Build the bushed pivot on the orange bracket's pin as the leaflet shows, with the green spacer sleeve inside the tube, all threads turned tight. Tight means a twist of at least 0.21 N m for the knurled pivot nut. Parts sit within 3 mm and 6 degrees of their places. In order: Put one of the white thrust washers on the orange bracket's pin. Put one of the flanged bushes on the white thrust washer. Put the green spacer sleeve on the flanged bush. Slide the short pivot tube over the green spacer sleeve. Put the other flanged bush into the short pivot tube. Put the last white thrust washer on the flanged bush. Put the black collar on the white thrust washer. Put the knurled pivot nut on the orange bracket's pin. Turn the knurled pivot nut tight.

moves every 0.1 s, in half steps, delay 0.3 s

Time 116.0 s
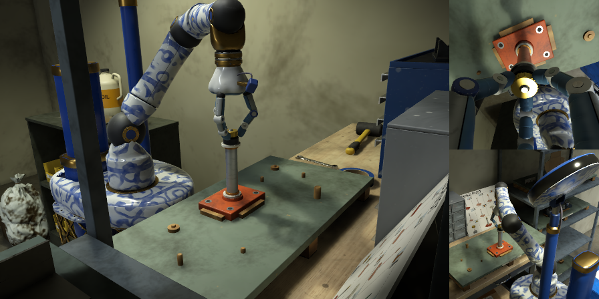C518 R499561461501600500400501504026t500479645i520509646m484513645e471507538

Ri476496489m513482490
R500502498500504500500t500515493i475496488m514481489
R500502498500518500500i474495487
R500502500500532500500m515480489
R500502500500524500500t501516493
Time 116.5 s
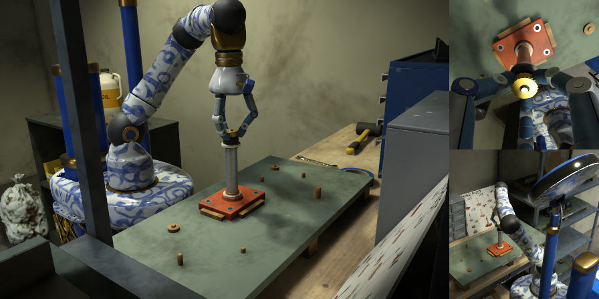C518 R499561461500600500401500510026t500479645i520509646m484513645e473508538

Rt501516493i474496488
hold
hold
Rt500508497i487496495m509491495
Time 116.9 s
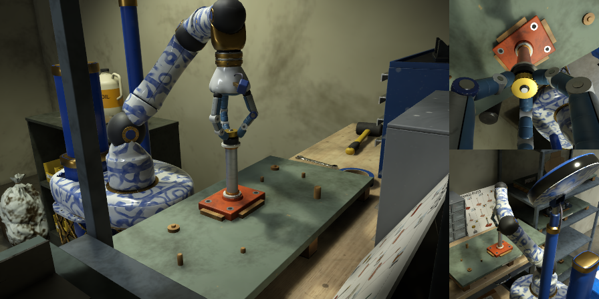C518 R499561461500600500403500525026t500479645i520509646m484512646e475509539

Rt500499500i499500500m501500500
Ri501501500m499500500
R500502498t500498500m498500500
Rt500498500i501502500m497500500
Rt500498500i501502500m497500500
Rt500491500i507506500m489503500
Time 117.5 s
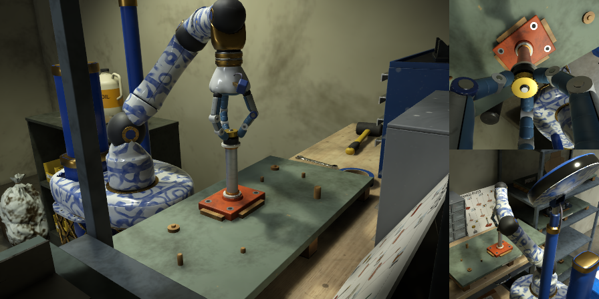C518 R499561461500600500403500526029t500477646i522509646m484514646e475510539

Rt500486500i511509500m485506500
Rt500482501i515511501m482508501
Rt500481501i516511501m482509501
Rt500485500i514509500m485507500
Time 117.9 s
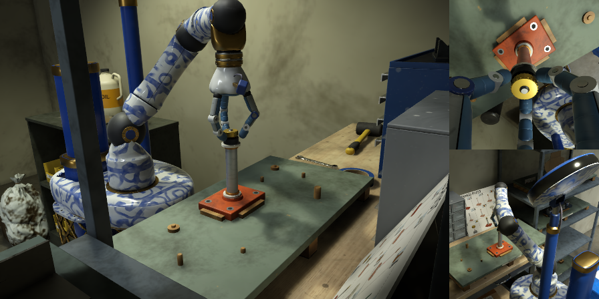C518 R499562461500600500403500526041t500471646i525513646m477515646e475510538

Rt500491500
Rt500496500
hold
hold
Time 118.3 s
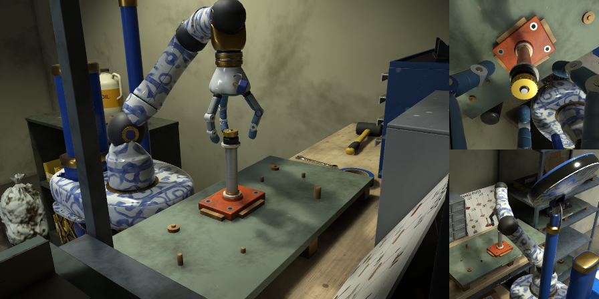C518 R499562461500600500403500526083t500450647i543525647m457525647e475510538

R500498500
R500490500
R500476500
R498456500e498496492
R496436501
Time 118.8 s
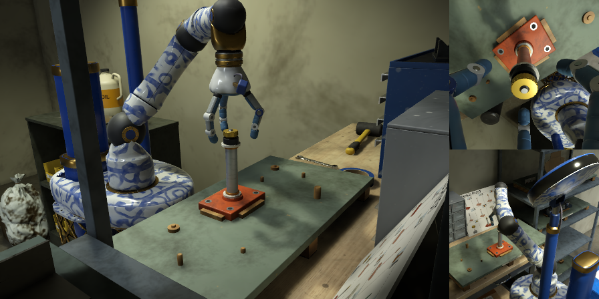C518 R499561461500600500403500526089t500447647i546526646m454526646e475510538

R489426508
R474426522
R460440533
R449460541
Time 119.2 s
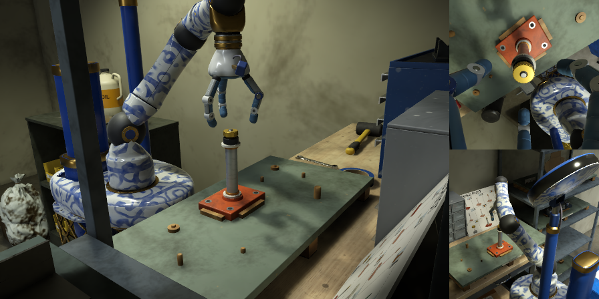C518 R498550461500600499403500526089t500447647i546526646m454526646e474508537

R449476539
R462486532e463486528
R477492519e466486515
R489498506e484492503
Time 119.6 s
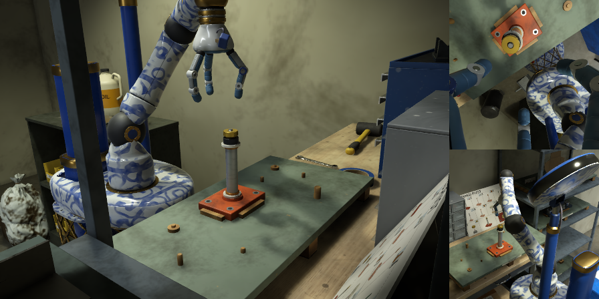C518 R489539468501600499403501526089t500447647i546526646m454526646e467504541

Re496498501
hold
hold
hold
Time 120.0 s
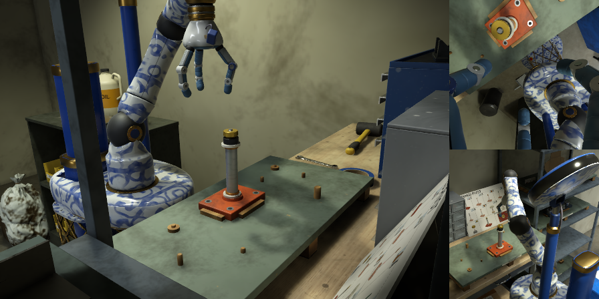C518 R485538472500600500403500526089t500447647i546526646m454526646e461502545

hold
hold
hold
hold
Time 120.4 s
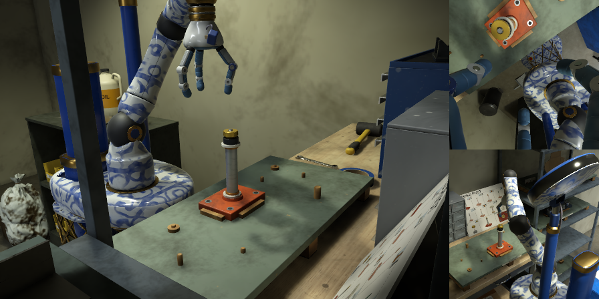C518 R485538472500600500403500526089t500447647i546526646m454526646e461502545

hold
hold
hold
hold
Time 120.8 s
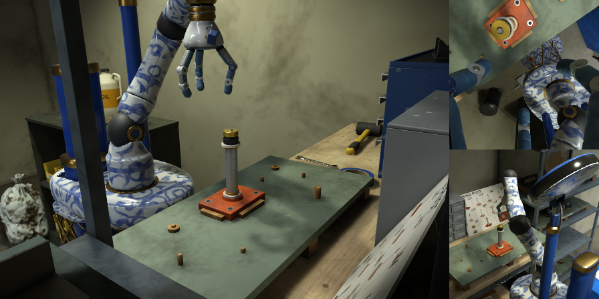C518 R485538472500600500403500526089t500447647i546526646m454526646e461502545

done
